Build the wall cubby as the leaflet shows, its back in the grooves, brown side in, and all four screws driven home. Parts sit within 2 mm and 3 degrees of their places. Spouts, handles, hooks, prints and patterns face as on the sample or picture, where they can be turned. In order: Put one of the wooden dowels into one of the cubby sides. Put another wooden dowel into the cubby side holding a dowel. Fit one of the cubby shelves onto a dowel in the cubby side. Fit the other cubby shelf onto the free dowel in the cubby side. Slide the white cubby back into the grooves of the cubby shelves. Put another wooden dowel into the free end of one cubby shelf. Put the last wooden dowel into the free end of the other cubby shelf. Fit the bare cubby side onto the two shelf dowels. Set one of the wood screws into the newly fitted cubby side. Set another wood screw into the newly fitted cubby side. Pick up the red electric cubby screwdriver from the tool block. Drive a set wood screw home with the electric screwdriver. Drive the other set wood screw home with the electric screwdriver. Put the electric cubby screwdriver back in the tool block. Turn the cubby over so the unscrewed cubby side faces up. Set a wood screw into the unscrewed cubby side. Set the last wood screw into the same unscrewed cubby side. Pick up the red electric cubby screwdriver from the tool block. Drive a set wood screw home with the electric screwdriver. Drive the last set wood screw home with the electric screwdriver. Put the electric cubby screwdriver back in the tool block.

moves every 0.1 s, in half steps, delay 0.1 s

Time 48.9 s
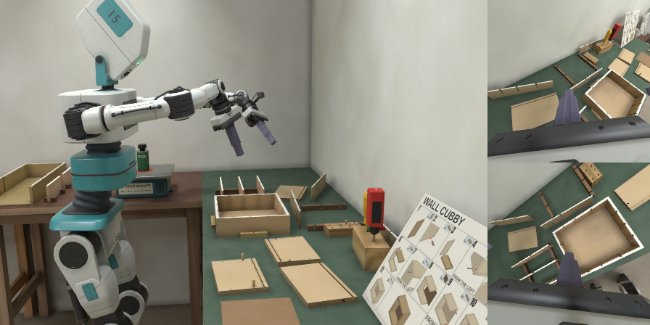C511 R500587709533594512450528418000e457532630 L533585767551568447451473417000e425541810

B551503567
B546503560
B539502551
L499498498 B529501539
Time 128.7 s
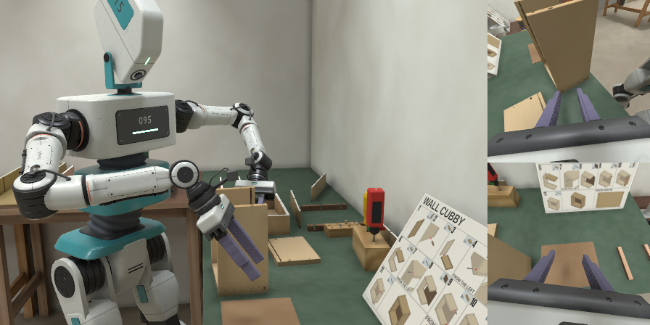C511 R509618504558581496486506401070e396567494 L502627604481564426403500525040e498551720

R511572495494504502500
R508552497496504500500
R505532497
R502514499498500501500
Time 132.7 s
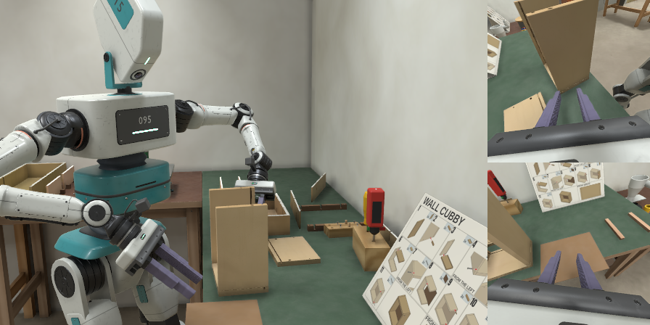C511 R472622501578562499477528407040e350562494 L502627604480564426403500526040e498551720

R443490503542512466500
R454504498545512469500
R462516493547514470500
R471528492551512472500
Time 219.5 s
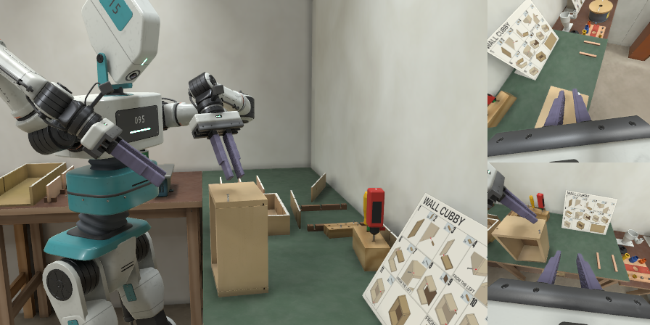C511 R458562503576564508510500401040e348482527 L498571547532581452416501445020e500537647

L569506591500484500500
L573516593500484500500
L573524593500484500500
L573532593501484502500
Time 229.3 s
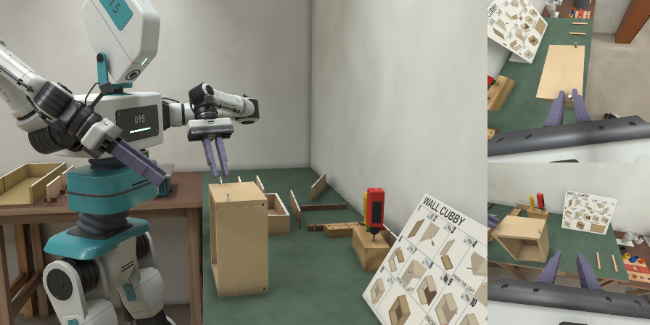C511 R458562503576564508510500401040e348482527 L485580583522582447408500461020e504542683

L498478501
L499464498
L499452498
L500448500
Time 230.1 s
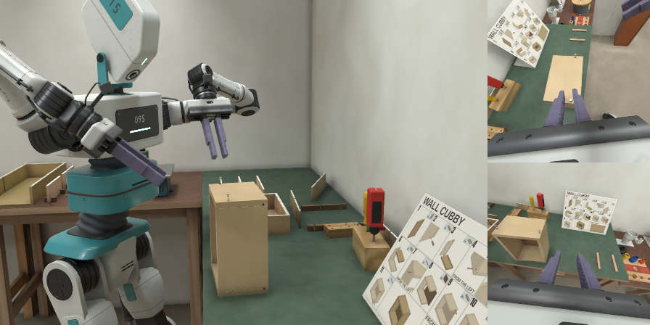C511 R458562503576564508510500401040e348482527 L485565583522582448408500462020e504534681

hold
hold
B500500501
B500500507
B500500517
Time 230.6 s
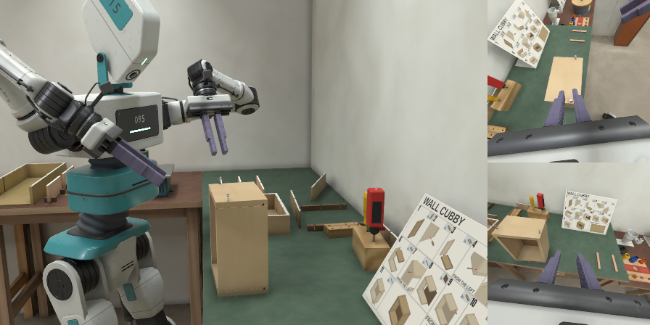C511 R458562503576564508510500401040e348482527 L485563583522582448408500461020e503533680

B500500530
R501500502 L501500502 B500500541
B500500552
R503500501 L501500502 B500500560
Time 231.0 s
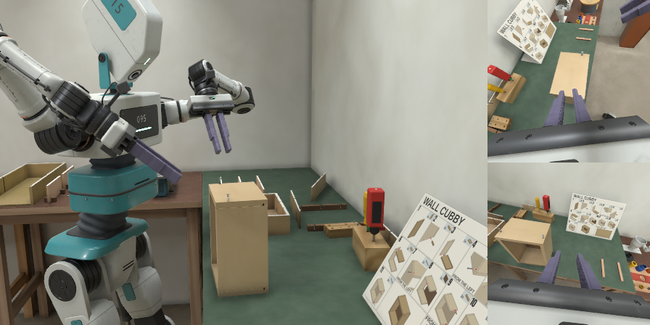C511 R468562509575564514518500402040e356482524 L488563591526582450411500454020e498533690

L501500502 B500500567
R501500502 B500500572
B500500575
R499500503500498500500 B500500575
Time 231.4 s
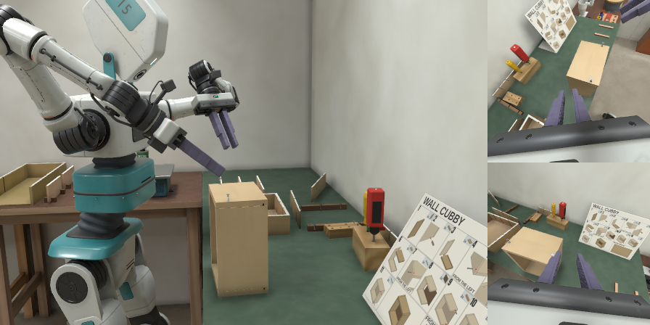C511 R490562527571564529538500407040e377482519 L492563611536582456422500437020e483533710

B500500574
R500500500500500500500 B500500570
B500500564
R499498498 B500500557
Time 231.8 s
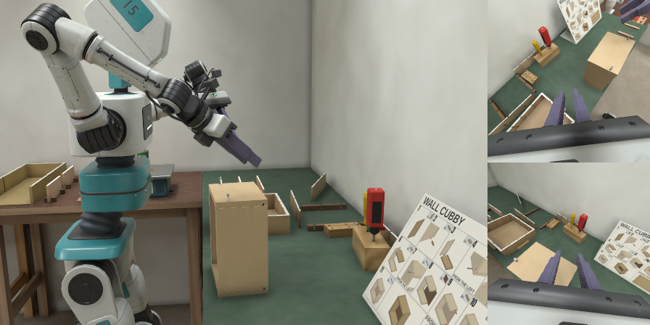C511 R507562549563564543556500417040e401482518 L492563632544582464436500423020e460533729

B500500548
R501500497 B500500538
B500500526
R499500498 B500500514
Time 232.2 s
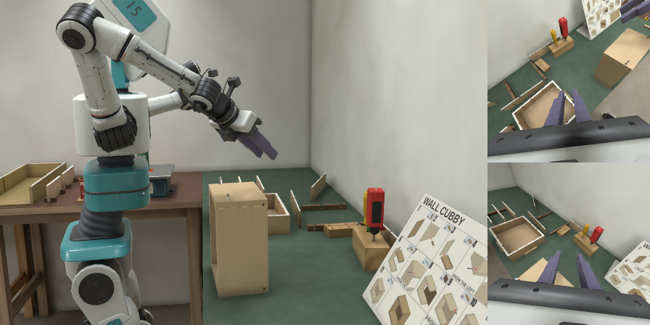C511 R518562570555564553570500428040e417482521 L489563650550582472451500413020e444533738

R498500497 L501500497
hold
hold
hold
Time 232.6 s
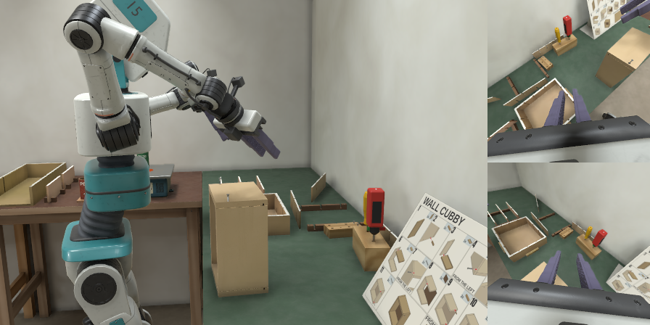C511 R519562573553564555572500430040e419482522 L489563652550582474453500412020e441533739

hold
R515498490511500491526
R533500481523502481500e504568424
R549506473531506474500e511600405
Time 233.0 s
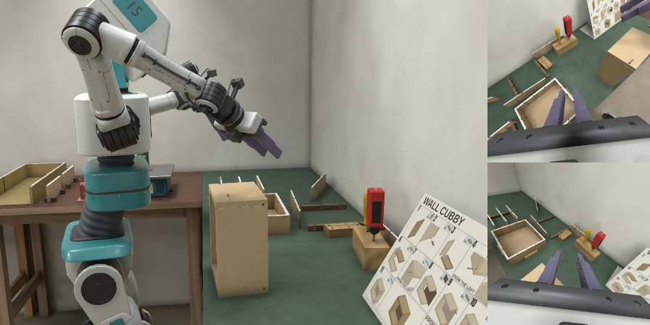C511 R521562572556558558572501430044e419485518 L489563652550582473453500412020e441533739

R560512476532510472500e515626400
R558516487527516476500e519634417
R553518495522520482500e515632438
R549516502513522487500
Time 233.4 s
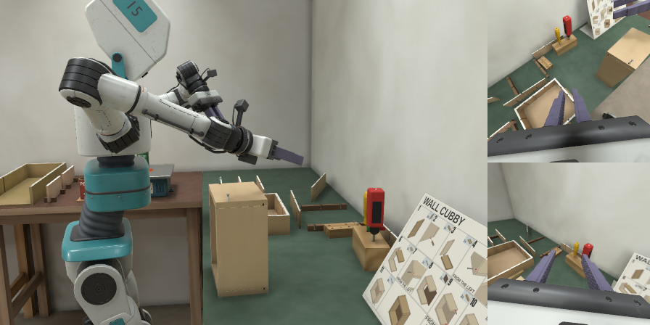C511 R534565568571533563565504424066e422510498 L489563652550582473453500412020e441533739

R546512509507524493500
R542510514503526498500
R542504518501530502500
R543498520499534506500
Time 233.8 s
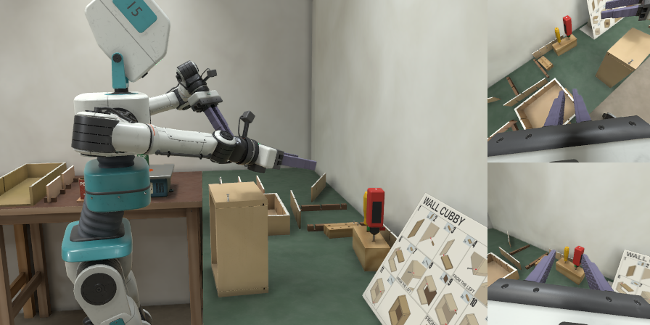C511 R543568570582527550550506414066e428535491 L489563652550582473453500412020e441533739

R543496520495536510500
R545498519492534514500
R550506523493534519500
R555512524492534524500
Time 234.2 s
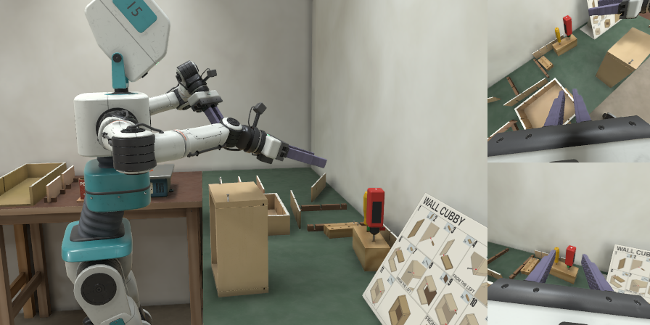C511 R553567575589536527527506404066e446545495 L489563652551582474453500412020e441533739

R564526526490530530500
R570542529491526534500
R569560527493522533500
R564574523495518529500
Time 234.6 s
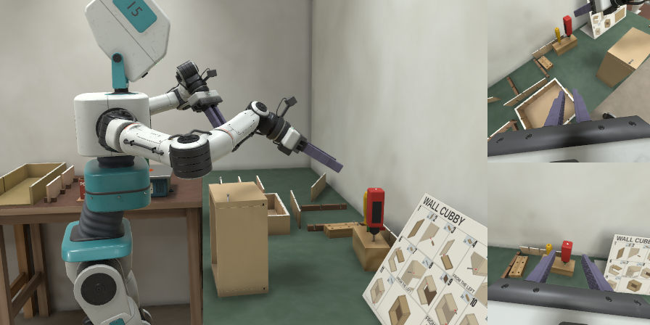C511 R568574582582557505505503400066e472552512 L489563652551582474453500411020e441533739

R553576516497512521500
R542568511498506515500
R528552503499504510500
R517534501500502507500
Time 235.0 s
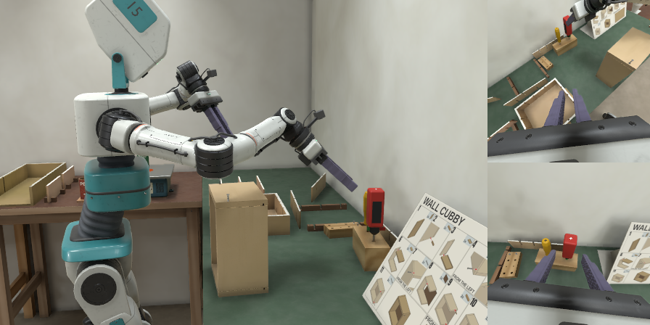C511 R578589586572569498497500400066e484555528 L489563652551582474453500412020e441533739

R509518499
hold
hold
hold
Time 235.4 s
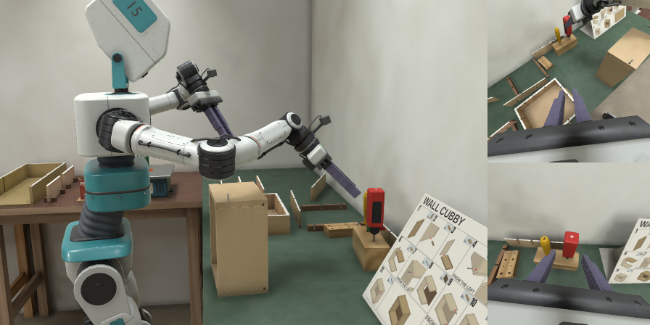C511 R580593586570571497496500400066e486556530 L489563652550582474453500412020e441533739

R500500500
hold
R500502500
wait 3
R512510497
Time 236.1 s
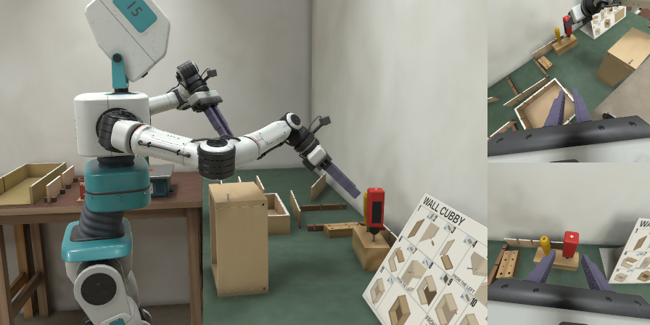C511 R580593586571571497496500400066e486556530 L489563652550582474453500412020e441533739

R526522496
R534530497
R537532498
R537534498
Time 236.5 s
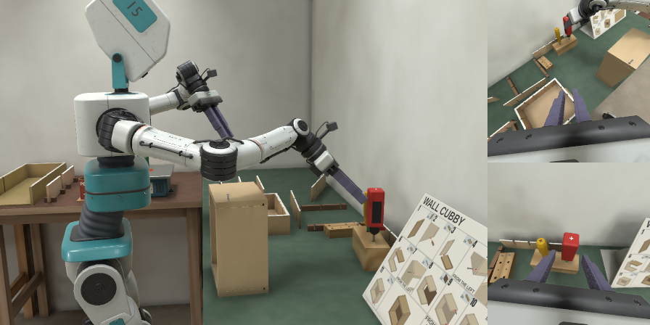C511 R586598585570571497496500400066e487558532 L489563652550582474453500412020e441533739

R537536498
R534534497
R529530498
R525526498
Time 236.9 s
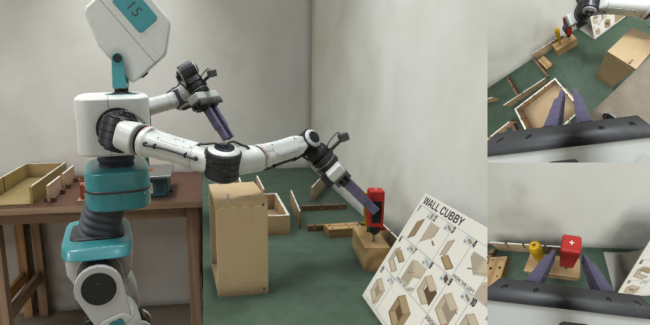C511 R594605585570571497496500400066e489560538 L489563652550582474453500412020e441533739

R523522499502500499460
R516516499502500499460
R511510498500500500460
hold
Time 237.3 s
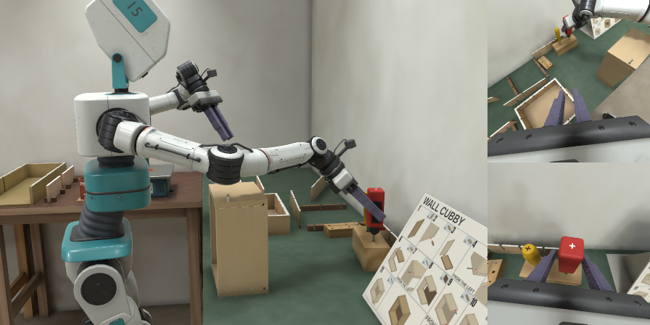C511 R598610584571571498496500400066e490562541 L489563652550582474453500412020e441533739

R501502502500500500460
R500500500500500500460
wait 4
R500486500
R500468500
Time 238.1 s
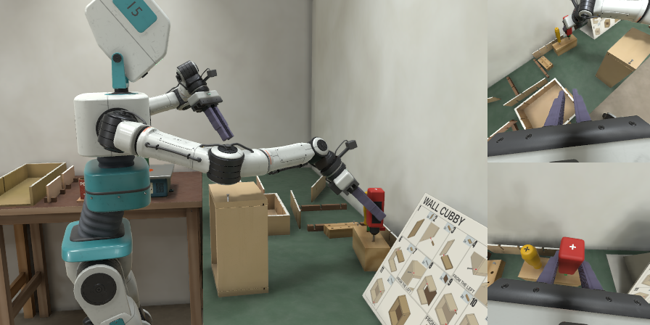C511 R598610584570571497496500400042e490562542 L489563652550582474453500412020e441533739

R501448502
R498438501
R498436501499500498500
R500436500
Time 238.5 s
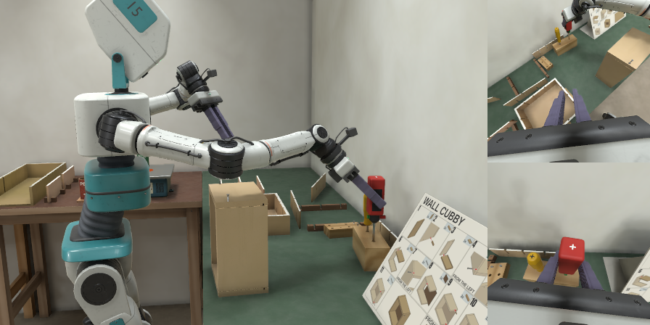C511 R598599584570571497496500400042e491559542 L489563652550582474453500412020e441533739

R500444500
R500452500
R500466500
R500478500
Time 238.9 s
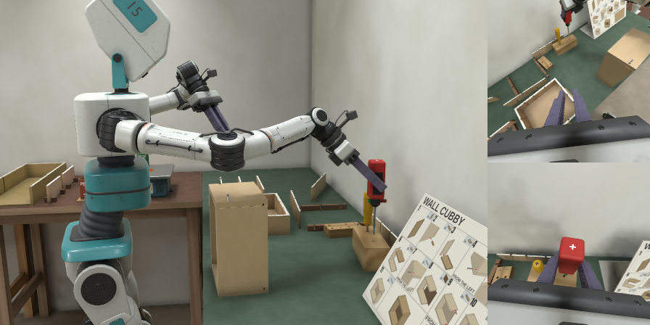C511 R598589584571571497496500400042e491554542 L489563652550582474453500412020e441533739

R500488500
hold
hold
hold
B499500496
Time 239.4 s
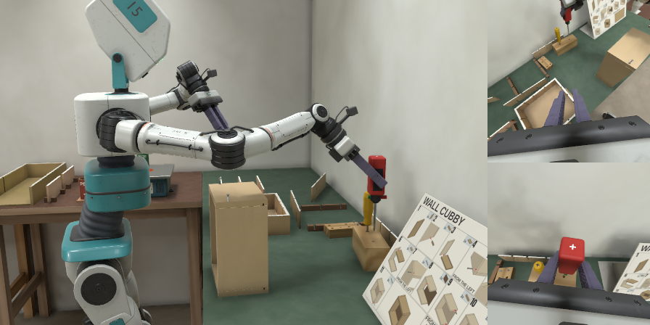C511 R598586584571571497496500400042e492553542 L489563652550582474453500412020e441533739

B495500485
B490500469
R497496495 L498498497 B485501453
R496496493 B482501442
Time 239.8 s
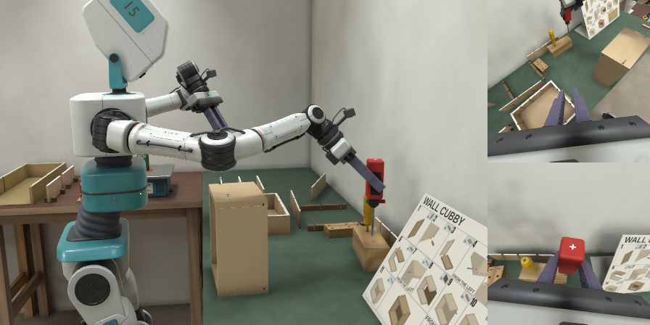C511 R593587570570571492490500401042e486553537 L488563645548582470448500415020e444533736

B480501435
L499500498 B479501432
B479501433
B481501439
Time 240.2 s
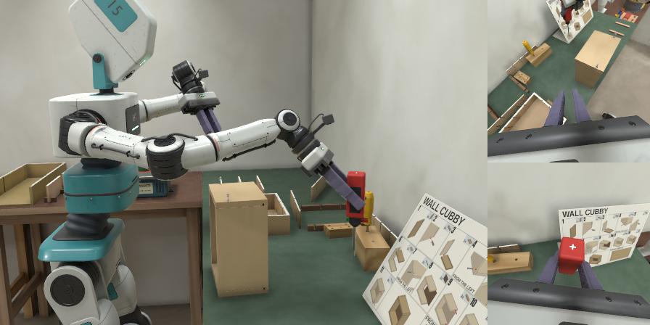C511 R569587529567571479470500405042e459553518 L481563623542582461432500427020e457533722

B484501449
B488501463
R502498503 L500500504 B494501478
B499500490
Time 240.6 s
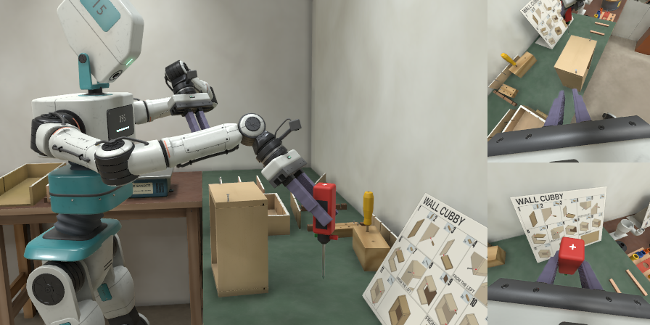C511 R547586504564571470457500410042e434553507 L474563609536582456422500437020e465533709

R505498504 B502500487
B503500473
R497498495 B505500456
L498500497 B506499443
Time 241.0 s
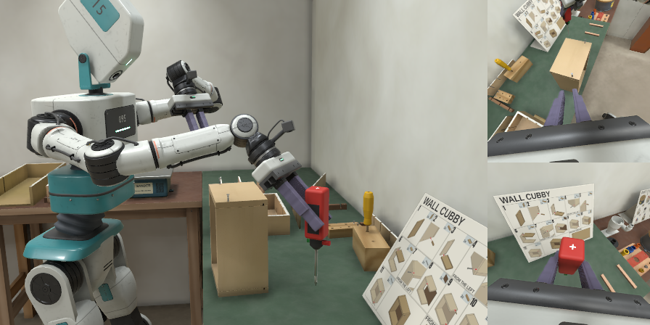C511 R541586493562571465451499413042e429553505 L474563603533582453418500442020e469533704

R498500497 B507499436
R497500499 B507499434
B507500436
B506500444
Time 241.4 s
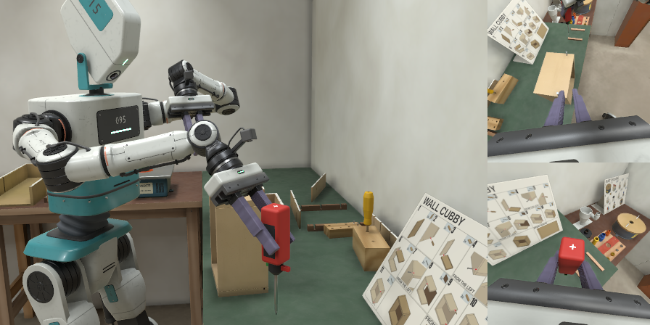C511 R515587461554571454435500424042e408553495 L471563583523582448409500459020e486533683

R501496502 B505500456
R502496503 B503500471
B502500487
R503496505 L500498504
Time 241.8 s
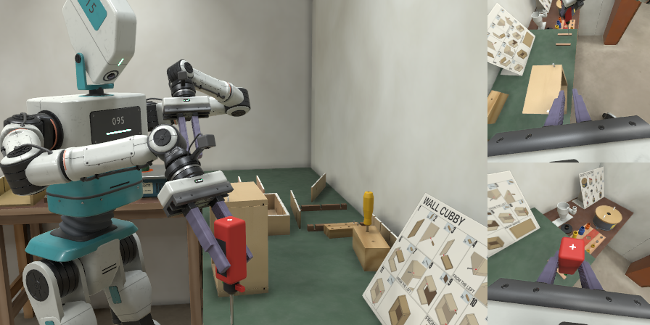C511 R497587445548571448427500432042e392553491 L468563571517582446404500471020e496533667

hold
L501500502
hold
hold
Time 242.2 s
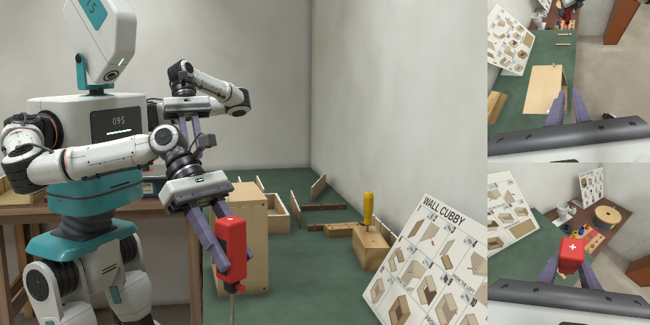C511 R498586446548571448427500432042e393553491 L468563571517582446404500470020e496533666

hold
hold
Le496476512
Le491454523
Le488448526
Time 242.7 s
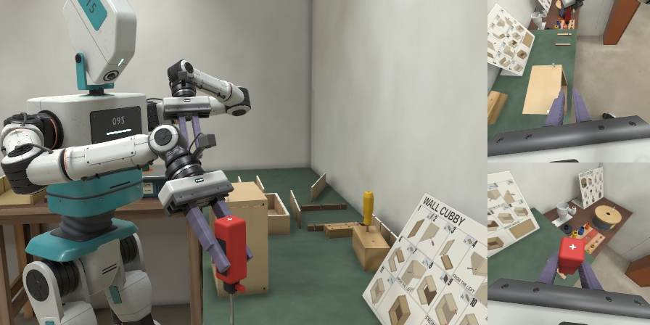C511 R498587446548571448427500432042e392553491 L468563571517582446404500471020e496531667

Le484446524
Le482446523
Le481448522
Le480454517
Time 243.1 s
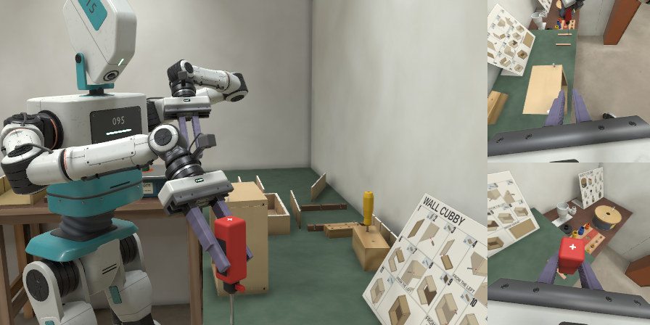C511 R498587446548571448427500432042e392553491 L468563571517582446404500470020e492519673

hold
hold
hold
R500484526500494500500 L500502500497494499500
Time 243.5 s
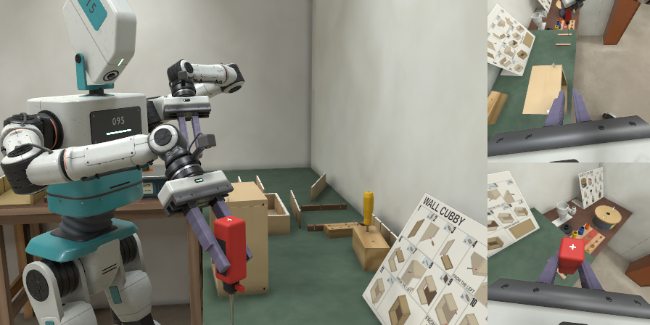C511 R498587446548571448427500432042e392553491 L468563571517582446404500470020e490514675

R498470553500486500500 L498506501496488498500
R499460574500480500500 L498508504495484496500
R498456587500476500500 L499510503495480496500
R500450597500474500500 L500514500493478497500
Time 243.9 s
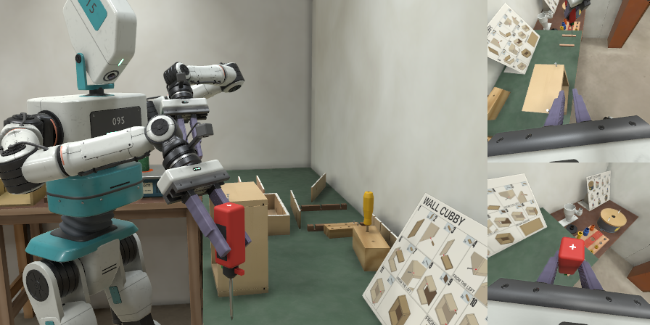C511 R498581456553571453433500426042e389552490 L468564571522581445407501463020e490513674

R500448604500472500500 L498516501493476497500
R500446604500472500500 L499516503495476496500
R498446605501472502500 L499516503495476496520e491480468
R498448605501472502500 L500518504495476496500e489480464
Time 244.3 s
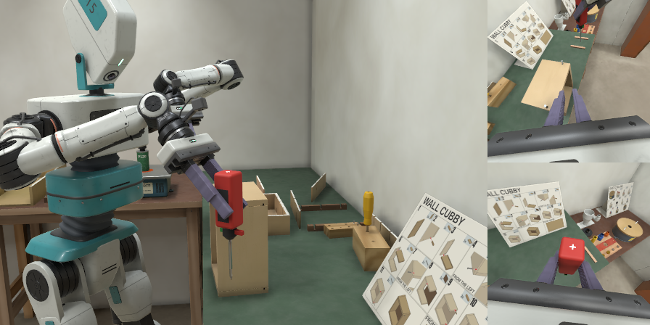C511 R497572475560570462447499415042e387549489 L468567571533578446414501449020e489510668

R499446607502472499500 L499518506495476496500
R498446605502472499500 L499518506495476496500
R498446605500472500500 L499518506495476496500
R498448605500472500500 L499518506495476496500
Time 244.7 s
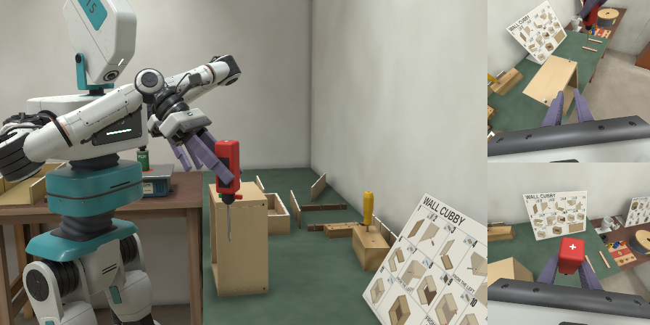C511 R497559500567571478469500405042e389545489 L468571572546574451426501432037e487506660

R497448604500472500500 L499516506497476495500
R496450595500474500500 L499516506498476497500
R498456587500476500500 L500516504498476497500
R497464570500482500500 L500516507498476497500
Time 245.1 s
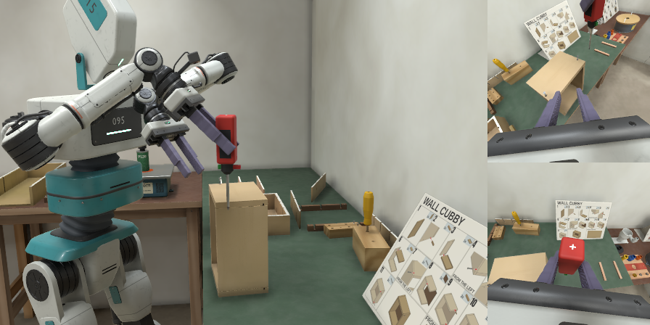C511 R496548523570571492489499401042e395540492 L468575573557571459440501420040e484505649

R498472553502486499500 L500516507497476495500
R498482534502490499500 L500516507497476495500e477496453
R497490518 L500514507498476497500e477498456
R500494507500498500500 L501514509498476497500e476500458
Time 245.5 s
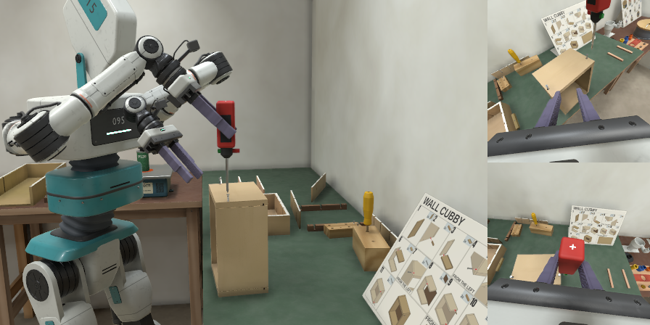C511 R495542535571571500500500400042e399536495 L468578575565569467454501411040e479504638

L501516509500476496500e469492458
R500498500 L503514508498476494500e461484461
L503514508498476494500e469492463
L502516511500476496500e475502464
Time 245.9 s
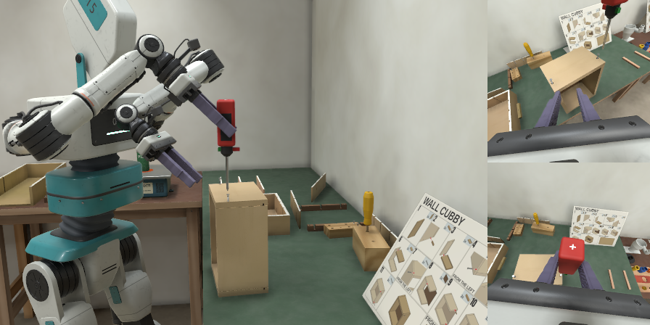C511 R495542536571571501501500400042e400536495 L468582577573565481473501404040e473503629

L502518511498476497500e470498467
L504518510498476494500e462492467
L504518510498476494500e470500467
L505520511500476496500
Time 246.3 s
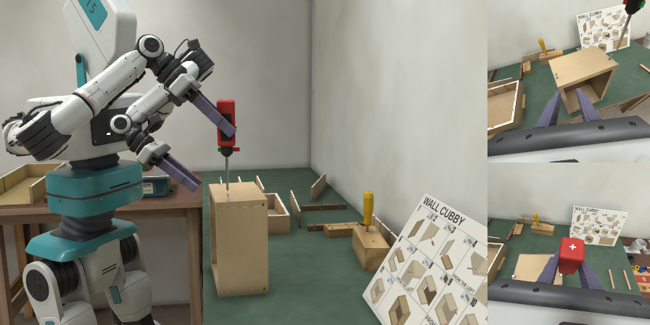C511 R495542536571571501501500400042e400536495 L469586579578562494492501400040e466502621

L505522511500478496500
L505520508498480494500
L505518508500482496500e502530480
L504514507501488497500e506526487
